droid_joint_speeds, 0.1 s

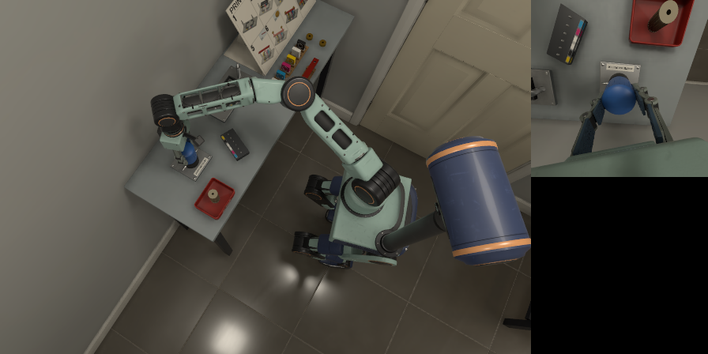R joints 30 60 73 65 -56 89 -155, 641 25 100, 0 1 -100, -9 100 1, 56. Torso joints 242. Base. Camera 264 400 1252, 8 -30 -95, -96 -27 0

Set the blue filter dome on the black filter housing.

[0.02, 0.00, -0.01, 0.06, 0.00, -0.04, 0.03, 0.65, 0.000, 0.000, 0.000, 0.00]
